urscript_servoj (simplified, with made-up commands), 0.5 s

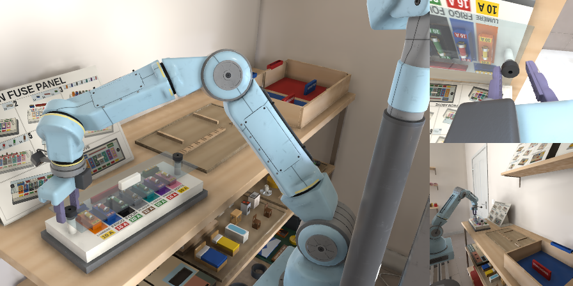R joints -13 34 36 85 -45 80 -169, 510 315 111, 1 0 -100, -32 95 -1, 38. Torso joints 424. Base. Camera -158 765 677, 50 -73 -47, -81 -59 5
servoj([-0.2190, 0.6015, 0.6323, 1.4776, -0.7782, 1.3965, -2.9554])
rq_move(120)
set_torso([0.424])
set_base([0.000, 0.000, 0.0000])

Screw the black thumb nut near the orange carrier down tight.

servoj([-0.2209, 0.6005, 0.6321, 1.4799, -0.7766, 1.3954, -2.9501])
rq_move(254)
